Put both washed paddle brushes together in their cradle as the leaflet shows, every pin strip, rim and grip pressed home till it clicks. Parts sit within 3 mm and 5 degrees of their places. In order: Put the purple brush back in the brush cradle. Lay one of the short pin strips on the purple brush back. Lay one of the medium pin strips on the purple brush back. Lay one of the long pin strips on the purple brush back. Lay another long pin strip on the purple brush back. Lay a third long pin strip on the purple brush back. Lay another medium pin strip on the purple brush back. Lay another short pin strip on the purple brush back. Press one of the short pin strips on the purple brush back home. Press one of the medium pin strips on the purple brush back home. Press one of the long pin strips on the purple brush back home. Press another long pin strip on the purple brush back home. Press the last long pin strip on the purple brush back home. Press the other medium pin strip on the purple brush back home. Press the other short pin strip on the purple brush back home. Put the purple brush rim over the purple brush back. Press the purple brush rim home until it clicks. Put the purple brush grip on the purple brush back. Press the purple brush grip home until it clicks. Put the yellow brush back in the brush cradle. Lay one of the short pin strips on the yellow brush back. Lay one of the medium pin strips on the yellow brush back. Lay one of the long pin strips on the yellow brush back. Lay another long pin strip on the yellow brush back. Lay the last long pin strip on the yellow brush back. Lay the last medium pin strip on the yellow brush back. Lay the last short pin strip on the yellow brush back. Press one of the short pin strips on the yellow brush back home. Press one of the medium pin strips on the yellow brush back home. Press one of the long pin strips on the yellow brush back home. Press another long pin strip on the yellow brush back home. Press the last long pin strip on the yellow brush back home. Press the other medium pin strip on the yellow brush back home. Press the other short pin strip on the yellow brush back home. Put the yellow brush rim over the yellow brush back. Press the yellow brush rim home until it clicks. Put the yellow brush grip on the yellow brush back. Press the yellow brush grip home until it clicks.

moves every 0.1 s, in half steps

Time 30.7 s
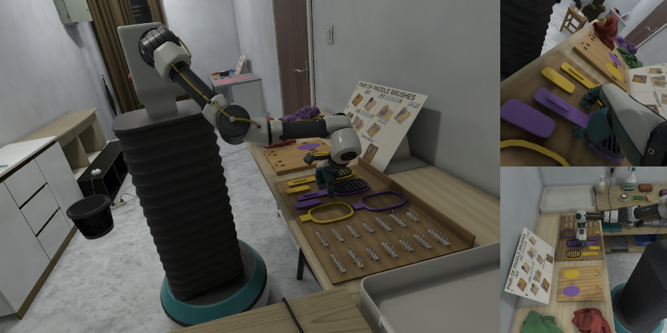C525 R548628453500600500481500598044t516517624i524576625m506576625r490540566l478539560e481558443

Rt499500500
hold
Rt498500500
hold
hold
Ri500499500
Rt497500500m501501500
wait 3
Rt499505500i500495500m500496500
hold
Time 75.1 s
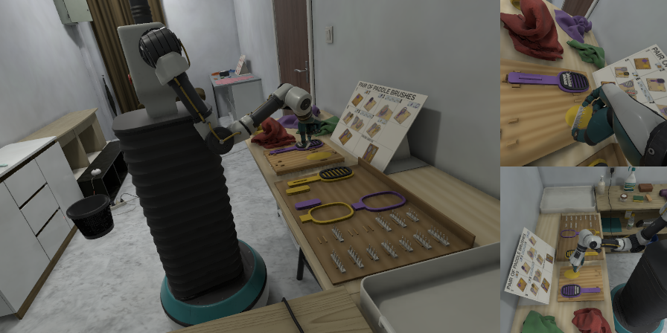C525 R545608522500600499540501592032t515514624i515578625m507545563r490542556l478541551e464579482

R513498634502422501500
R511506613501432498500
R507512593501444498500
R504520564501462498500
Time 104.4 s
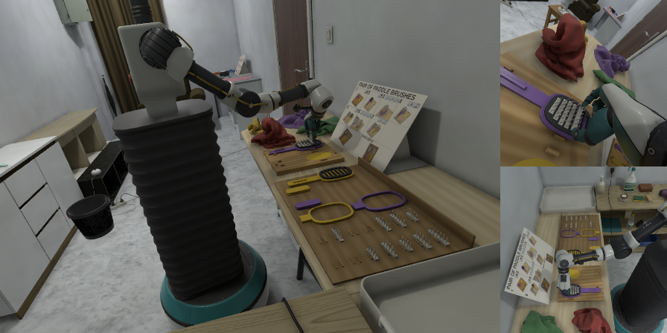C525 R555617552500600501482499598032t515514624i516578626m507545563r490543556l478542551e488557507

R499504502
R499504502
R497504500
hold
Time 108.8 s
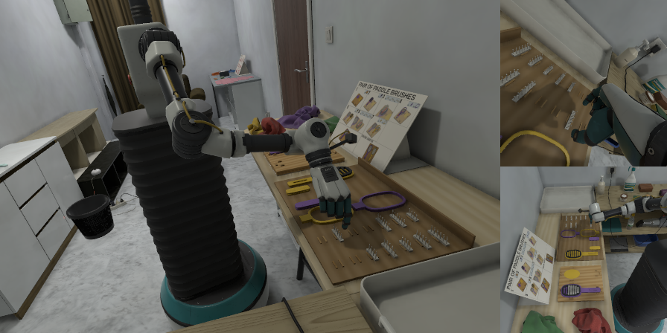C525 R543616398500600501520501402036t515512624i515583625m507544574r490541566l479539560e456554420

R497528500
R498516503
hold
hold
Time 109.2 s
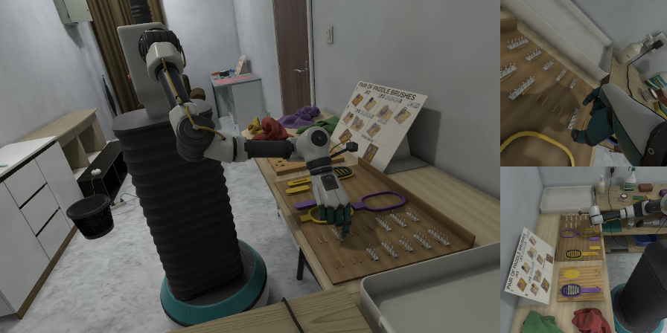C525 R542621398500600500519500402036t515512624i515583625m507544574r490541566l479539560e457558423

hold
hold
hold
R500496503
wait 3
R502506501
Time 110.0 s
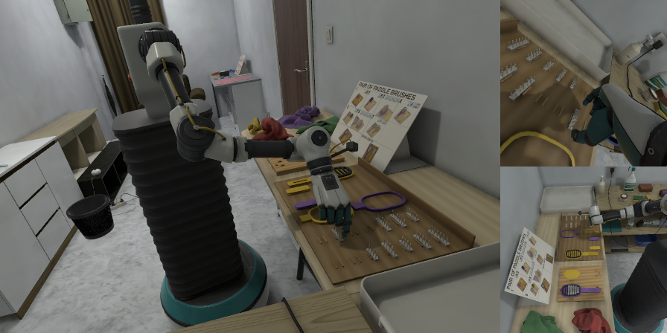C525 R543620398500600500519500402036t515512624i515583625m507544574r490541566l479539560e457558423

R502516501
R500520503
R499518504
R500510503
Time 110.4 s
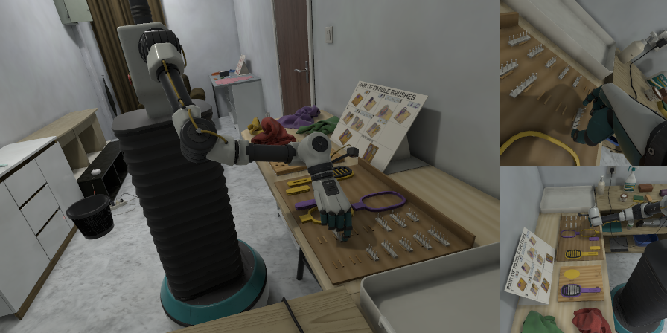C525 R543625398500600500519500402036t515512624i515583625m507544574r490541566l479539560e458561426

R499504502
R499498502
hold
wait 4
R497496500t501506500i500495500
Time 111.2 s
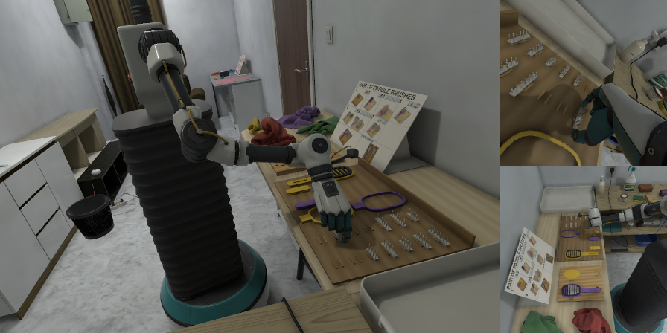C525 R543625398500600500519500402036t515512624i515583625m507544574r490541566l479539560e458561427

hold
Rt500505500i500495500
Rt500504500i500495500
Ri500495500
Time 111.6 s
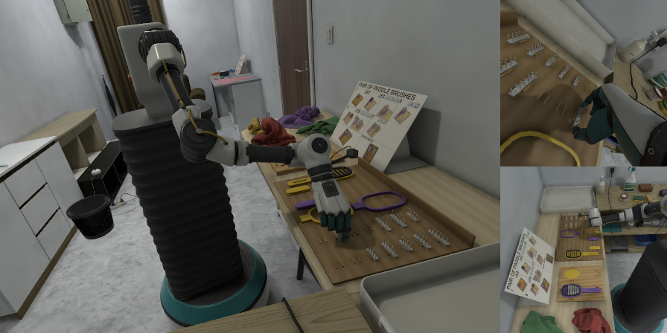C525 R543625398500600500519500402028t515517624i515576626m507544574r490541566l479539560e457561427

Rt500499500i500499500
Rt500504499i500495499m500500499r500500499l500500499
Rt501511498i501490498m500500497r500500497l500500497
Rt501515498i501487498l501500497
Rm500500497r500500497
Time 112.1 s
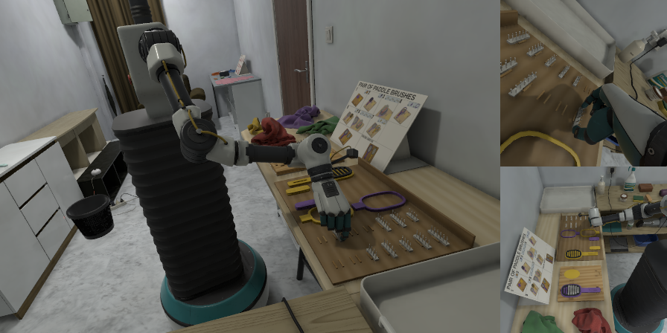C525 R543625398500600500519500402025t515519624i515575625m507544571r490541563l479539557e457561427

Rt501515498i502486498m500500497r500500497l501501498
Ri502485497m500500497l500500498
Rm500500497r500500497l500500498
Rt500514497m500500497l500500498
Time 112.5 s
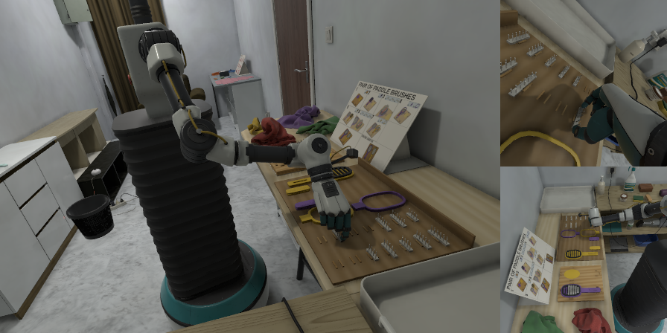C525 R543625398500600500519500402025t515519624i515575625m507544568r491540560l479540554e457561427

R499490502m500500497r500500497l500501498
R499478502
R499462502m500500497r499501498l500501498
R499444502
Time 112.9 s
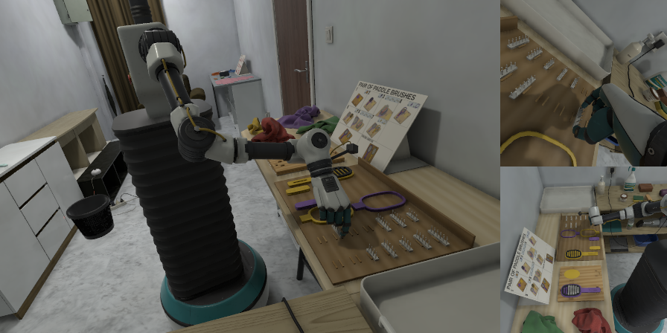C525 R543621398500600500519500402025t515519624i515575625m507544564r490541557l479541552e457559424

R499438502
R499446502m500501499r500501499l500501499
R499462502
R500474503
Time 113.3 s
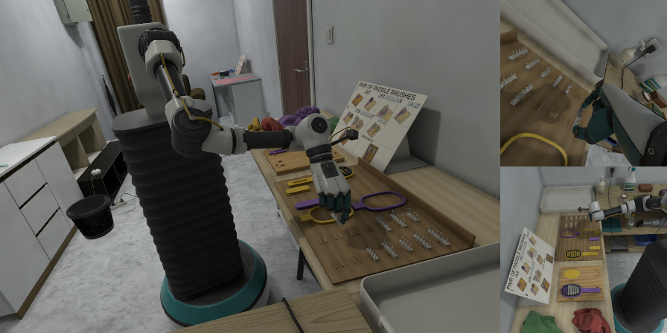C525 R543611398500600500519500402026t515519624i515575625m507545563r490542556l478542551e456551417

R500484503
R499492502
hold
hold
hold
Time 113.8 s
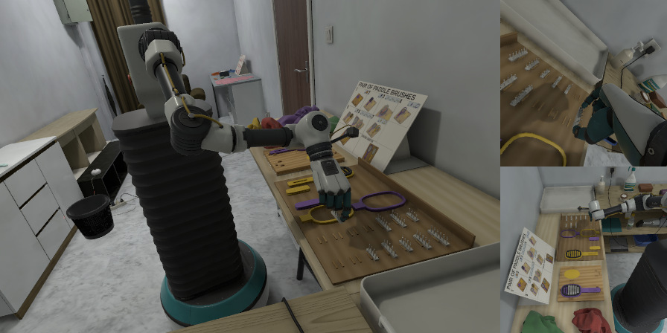C525 R543610398500600500519500402026t515519624i515575625m507545563r490542556l478542551e457550416

B500497502
B500490508
Rt502514497r500501499 B500479516
B500470522
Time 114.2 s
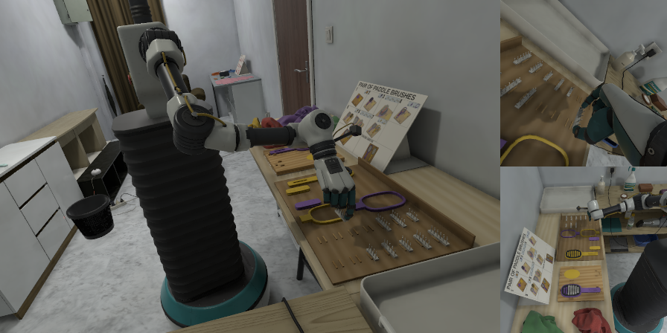C525 R547609398500600500521500402026t515519624i515575625m507545563r490542556l478542551e461550413

B500464526
B500463528
B500465526
B500472521
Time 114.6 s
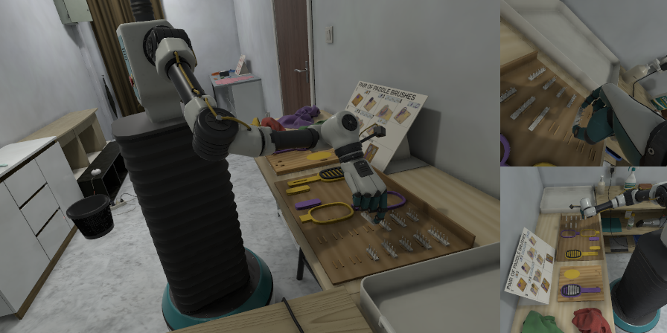C525 R563611393500600501529501404026t516519624i515574625m507545563r490543556l478542551e475550403

R496490509498500499500 B500482514
hold
hold
hold
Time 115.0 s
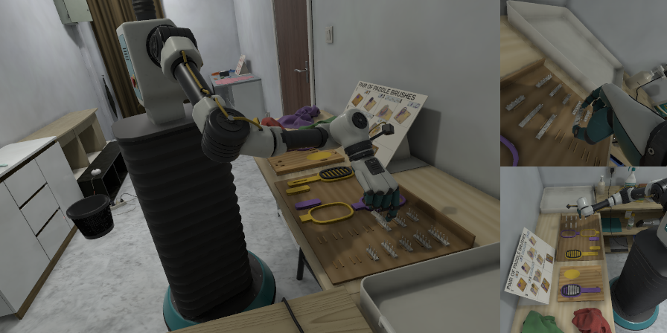C525 R567610393500600500531500405026t516519624i515574625m507545563r490543556l478542551e479550400

hold
hold
hold
hold
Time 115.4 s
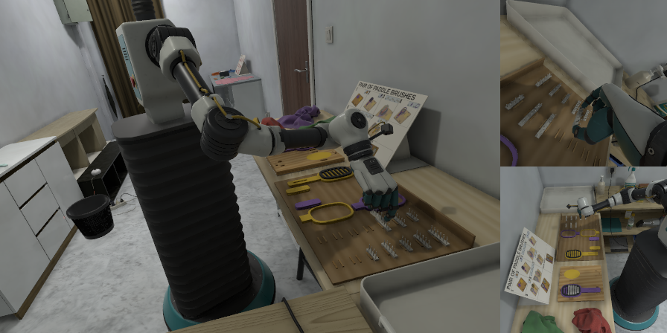C525 R567610393500600500531500405026t516519624i515574625m507545563r490543556l478542551e479550401

hold
hold
hold
R498496503
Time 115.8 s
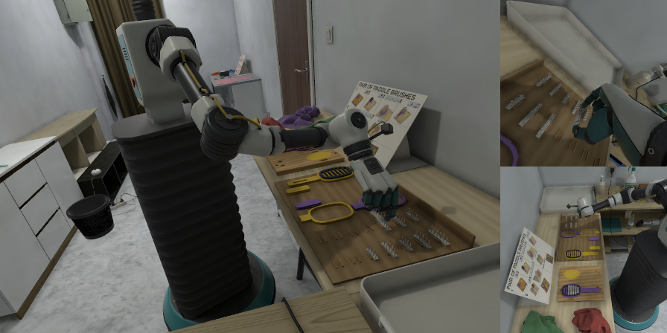C525 R567610393500600500531500405026t516519624i515574625m507545563r490543556l478542551e479550401

R498492513500494500500
R498486528500484500500
R497484549500472500500
R495488573500462500500
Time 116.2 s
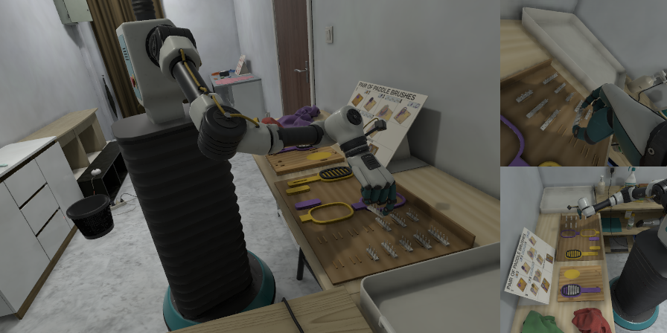C525 R567608398500600500541500409026t516519624i515574625m507545563r490543556l478542551e478548399

R495492597500450500500
R494494616500438500500
R493496627500432500500
R492498632500428500500
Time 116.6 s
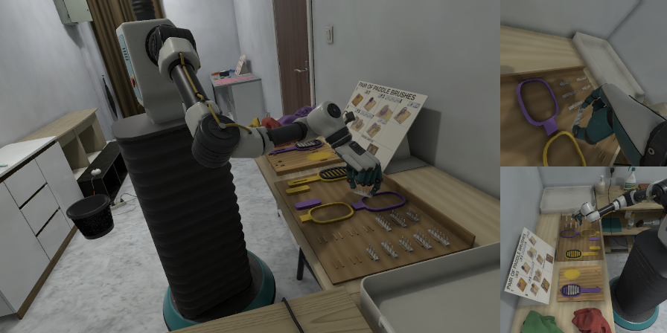C525 R565608420500600500574500433026t516519624i515574625m507545563r490543556l478542551e473555402

R493498635502428501500
R495498636502428501500
R493498637500426500500
R493498637500426500500
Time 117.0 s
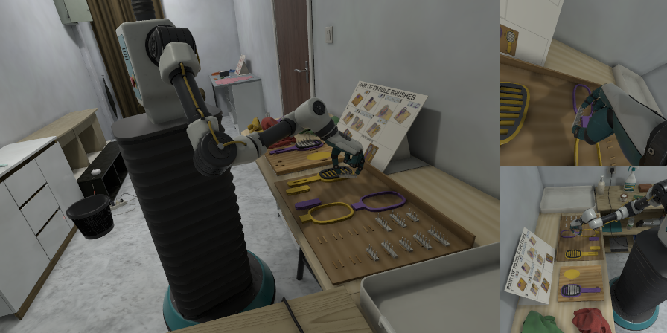C525 R564608448500600500598500479026t516519624i515574625m507545563r490543556l478542551e469569416

R493498635500426500500
R493498637503426500500
R492498636501426498500
R493498635500426500500
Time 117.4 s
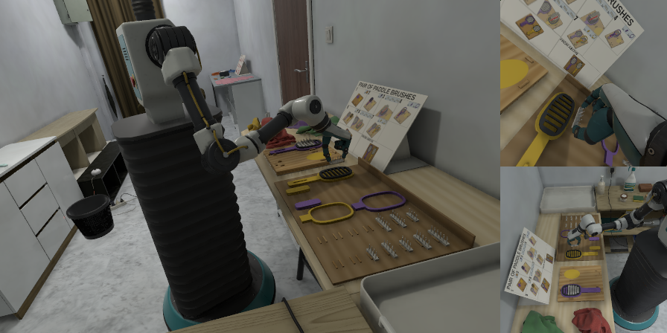C525 R562608476500600500595500530026t516519624i515574625m507545563r490543556l478542551e469578436

R492498636500426500500
R493498635500426500500
R493498635500426500500
R493498635502426501500
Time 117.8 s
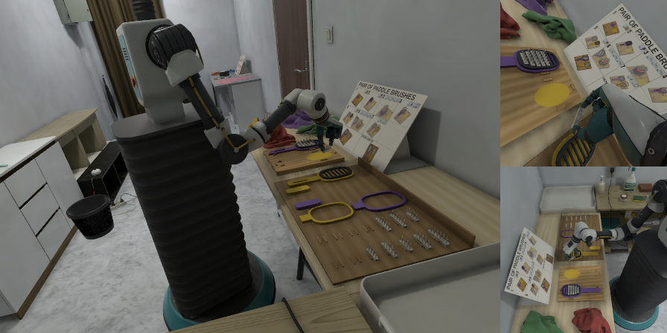C525 R561608504500600499567500574026t516519624i515574625m507545563r490543556l478542551e475580459

R493498635502426501500
R493496635500426500500
R492496629500428500500
R490498625500432500500
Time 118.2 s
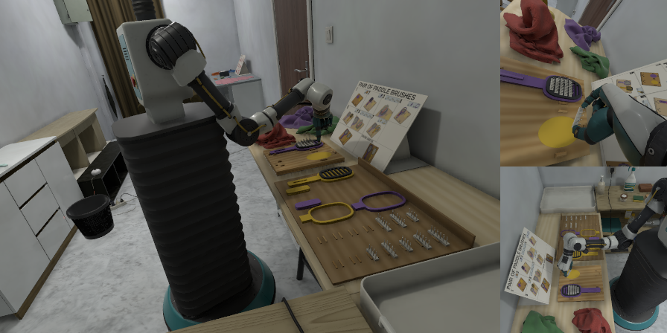C525 R560608528500600499526501596026t516519624i515574625m507545563r490543556l478542551e485573481

R491500606501442498500
R492504587501452498500
R493510561501464498500
R496516541500476500500
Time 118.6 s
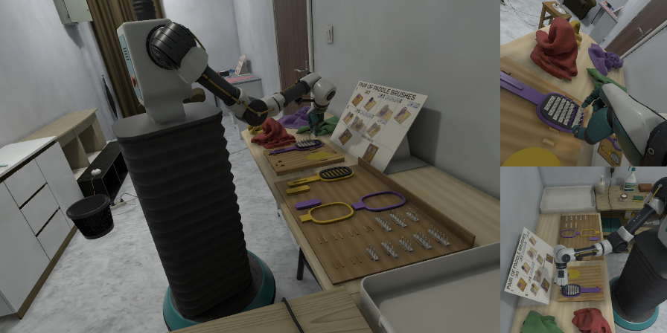C525 R558610551500600499484501599026t516519624i515574625m507545563r490543556l478542551e493561495

R496516519
R498510506
R497504500501500498500
hold
